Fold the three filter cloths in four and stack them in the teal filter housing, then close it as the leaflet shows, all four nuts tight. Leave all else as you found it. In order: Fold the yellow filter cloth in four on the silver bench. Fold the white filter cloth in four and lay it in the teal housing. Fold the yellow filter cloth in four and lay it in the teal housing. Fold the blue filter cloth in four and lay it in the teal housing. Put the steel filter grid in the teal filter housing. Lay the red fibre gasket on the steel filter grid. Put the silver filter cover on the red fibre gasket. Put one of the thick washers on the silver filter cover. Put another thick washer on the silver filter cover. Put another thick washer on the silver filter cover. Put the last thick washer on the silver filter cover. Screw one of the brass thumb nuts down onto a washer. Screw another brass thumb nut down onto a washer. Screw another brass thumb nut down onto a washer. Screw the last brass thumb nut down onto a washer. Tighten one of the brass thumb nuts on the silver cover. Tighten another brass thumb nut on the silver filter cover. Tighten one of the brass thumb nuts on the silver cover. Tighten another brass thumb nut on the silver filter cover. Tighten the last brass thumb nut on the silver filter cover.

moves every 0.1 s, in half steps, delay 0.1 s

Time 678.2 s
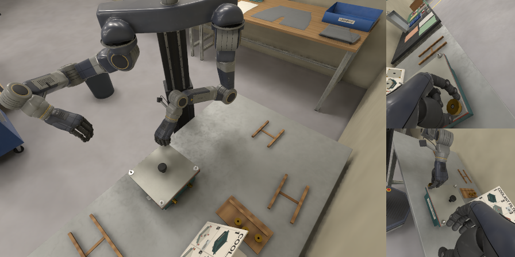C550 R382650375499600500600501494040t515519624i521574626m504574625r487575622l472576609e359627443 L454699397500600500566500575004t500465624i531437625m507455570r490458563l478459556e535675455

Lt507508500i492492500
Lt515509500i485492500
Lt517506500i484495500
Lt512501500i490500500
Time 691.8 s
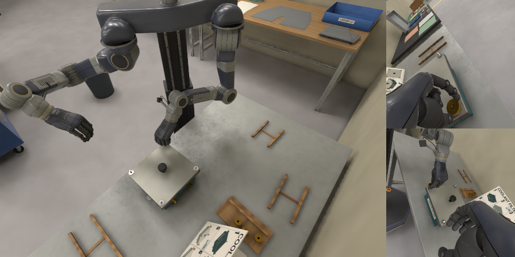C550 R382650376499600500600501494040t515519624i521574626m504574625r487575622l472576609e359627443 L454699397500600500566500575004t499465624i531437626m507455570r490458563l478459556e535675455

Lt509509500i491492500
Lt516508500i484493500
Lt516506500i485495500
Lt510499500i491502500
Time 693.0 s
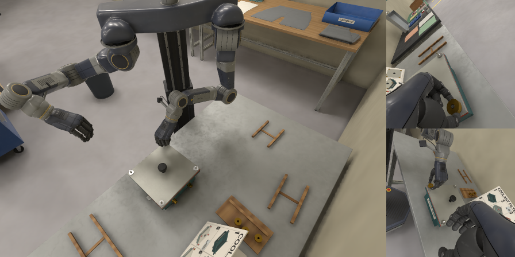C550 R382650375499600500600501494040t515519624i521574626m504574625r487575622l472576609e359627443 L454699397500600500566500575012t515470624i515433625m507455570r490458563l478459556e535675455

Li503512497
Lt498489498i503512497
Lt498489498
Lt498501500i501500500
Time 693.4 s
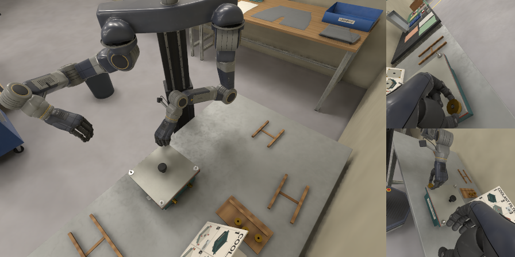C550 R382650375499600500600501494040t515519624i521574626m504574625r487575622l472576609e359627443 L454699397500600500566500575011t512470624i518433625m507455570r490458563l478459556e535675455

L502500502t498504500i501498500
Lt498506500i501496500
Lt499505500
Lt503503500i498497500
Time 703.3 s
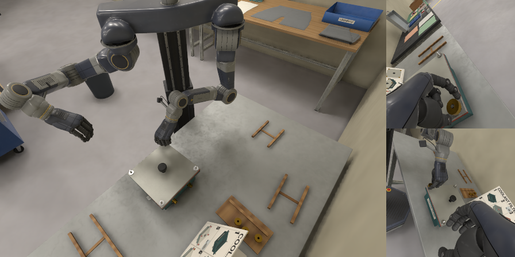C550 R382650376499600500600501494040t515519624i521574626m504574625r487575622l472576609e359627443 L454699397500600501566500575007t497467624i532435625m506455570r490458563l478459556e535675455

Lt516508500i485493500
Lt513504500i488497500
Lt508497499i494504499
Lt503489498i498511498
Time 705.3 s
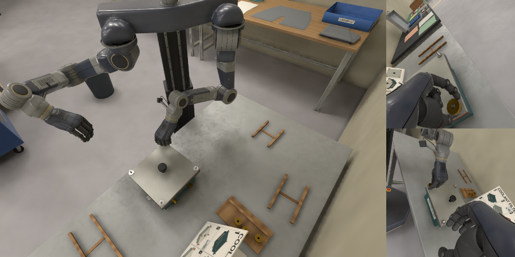C550 R382650375499600500600501494040t515519624i521574626m504574625r487575622l472576609e359627443 L455699397500600500566500575009t498469624i531434626m506455570r490458563l478459556e535675455

Lt515506499i486495499
Lt510500499i491501499
Lt505492498i497509498
Lt502487498i500513498
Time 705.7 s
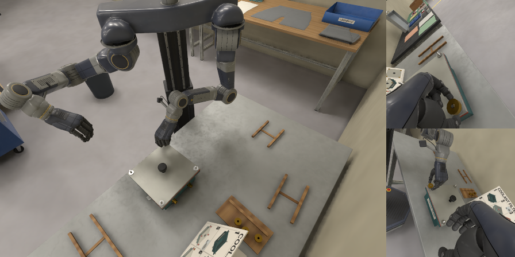C550 R382650376499600500600501494040t515519624i521574626m504574625r487575622l472576609e359627443 L455699397500600500566500575017t514474624i515429625m506455570r490458563l478459556e535675455

Lt498487498i501513498
Li502512498
L502500502t497488497i503512497
Lt497488497i505513497
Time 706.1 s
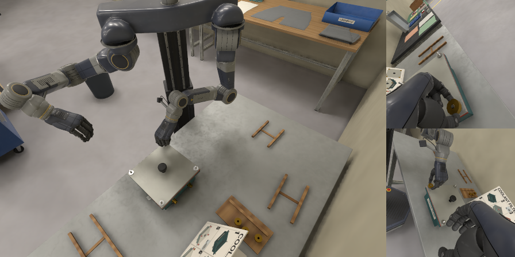C550 R382650376499600500600501494040t515519624i521574626m504574625r487575622l472576609e359627443 L454699397500600500566500575012t514471624i515432626m506455570r490458563l478459556e535675455

Lt495487497i505513497
Lt495486497i505514496
Lt496485497i504515496
Lt497484498i503515497
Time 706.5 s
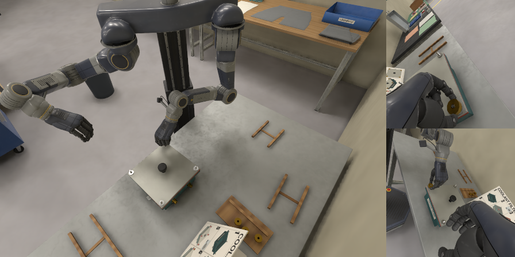C550 R382650376499600500600501494040t515519624i521574626m504574625r487575622l472576609e359627443 L455699397500600500566500575010t508469624i523433626m506455570r490458563l478459556e535675455

Li501515497
Lt493496500i503504500
Lt492499499i504502499
Lt492501499i504500499
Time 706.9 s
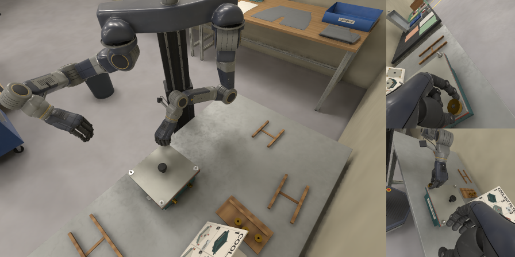C550 R382650375499600500600501494040t515519624i521574626m504574625r487575622l472576609e359627443 L455699397500600500566500575006t501466625i529436626m506455570r490458563l478459556e535675455

Lt498504499i501498499
Lt505507500i494494500
Lt513508500i488493500
Lt516507500i485494500
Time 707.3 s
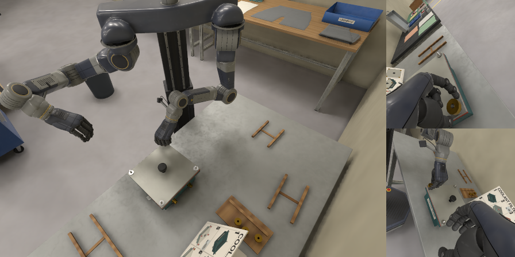C550 R382650376499600500600501494040t515519624i521574626m504574625r487575622l472576609e359627443 L455699397500600501566500575010t498469624i530433625m506455570r490458563l478459556e535675455

Lt512503499i489499499
Lt507495499i495505499
Lt502489498i499512498
L502498502t501486498i501514498
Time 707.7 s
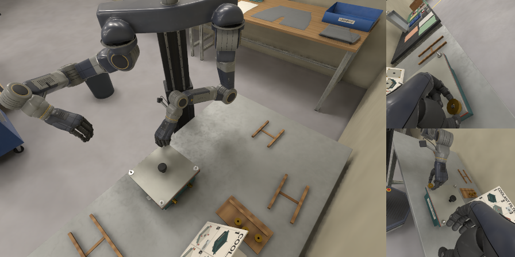C550 R382650375499600500600501494040t515519624i521574626m504574625r487575622l472576609e359627443 L455699397500600500566500575015t515472624i515430625m506455570r490458563l478459556e535675455

Lt498488498i502513498
Lt498488497i503513497
Lt497488497i504513497
Lt497488497i505513497
Lt496487497i505514496
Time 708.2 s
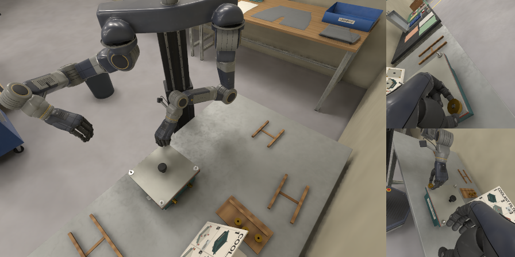C550 R382650375499600500600501494040t515519624i521574626m504574625r487575622l472576609e359627443 L455699397500600500566500575011t512470624i516432625m506455570r490458563l478459556e535675455

Lt497486497i505515496
Lt497486498i504516496
Lt498485498
Li499515497
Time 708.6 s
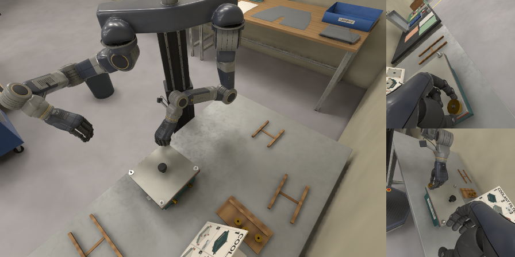C550 R382650376499600500600501494040t515519624i521574626m504574625r487575622l472576609e359627443 L455699397500600500566500575008t507468624i526435625m506455570r490458563l478459556e535675455

Lt493498499i503503500
Lt492500499i505500500
Lt493502499i503499499
L502498504t501506500i497496499
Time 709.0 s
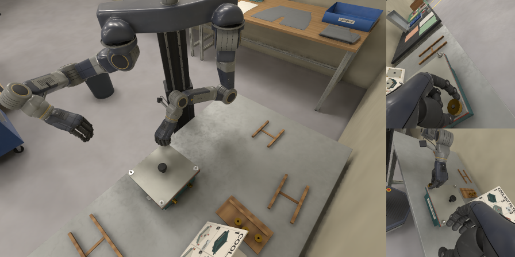C550 R382650376499600500600501494040t515519624i521574626m504574625r487575622l472576609e359627443 L455699397500600500566500575005t501466624i530436626m506455570r490458563l478459556e535675455

Lt509508500i490493500
Lt515508500i485493500
Lt514504500i487496500
Lt509498499i493503499
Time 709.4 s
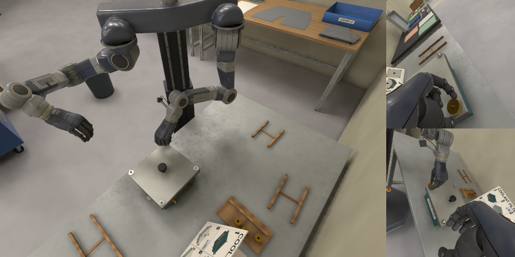C550 R382650376499600500600501494040t515519624i521574626m504574625r487575622l472576609e359627443 L455699397500600500566500575016t506473624i522429626m506455570r490458563l478459556e535675455

Lt504491498i498510498
Lt502487498i501514498
Lt499488498i502513498
Lt498489498
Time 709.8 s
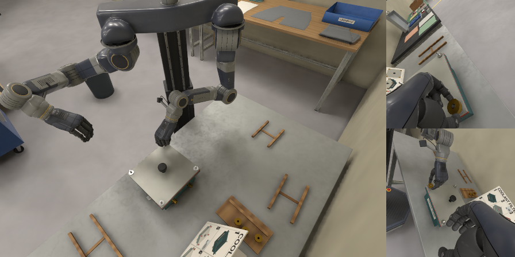C550 R382650375499600500600501494040t515519624i521574626m504574625r487575622l472576609e359627443 L455699397500600500566500575013t514471624i515432625m506455570r490458563l478459556e535675455

Lt497488497i503513497
Lt497488497i504513497
Lt497487497i505514496
Lt497487498i505514497
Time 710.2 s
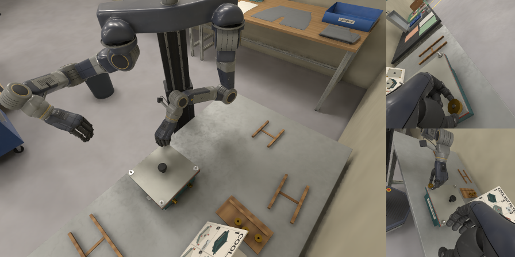C550 R382650375499600500600501494040t515519624i521574626m504574625r487575622l472576609e359627443 L455699397500600500566500575011t511469624i517432626m506455570r490458563l478459556e535675455

Lt497486498i504515496
L498500508t498486498i503516496
Lt500486498
Lt495498500i504504500
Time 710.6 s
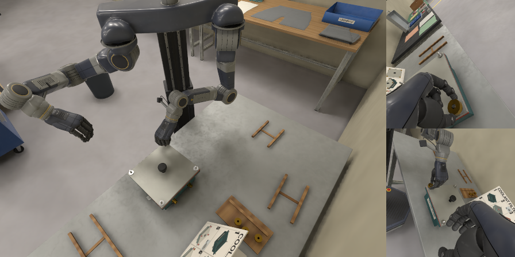C550 R382650376499600500600501494040t515519624i521574626m504574625r487575622l472576609e359627443 L455699397500600500566500575007t505467624i526435626m506455570r490458563l478459556e535675455

Lt493500499i505501500
Lt493501499i505500499
Lt499504499i500497499
L502498502t506508500i493494500
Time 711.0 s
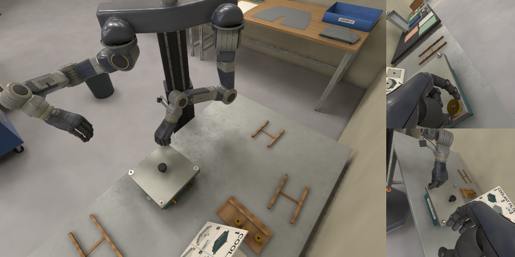C550 R382650375499600500600501494040t515519624i521574626m504574625r487575622l472576609e359627443 L454699397500600501566500575006t498466624i532436626m506455570r490458563l478459556e535675455

Lt514509500i487492500
Lt515507500i485494500
L502498502t511501500i490500500
Lt505493499i495507499
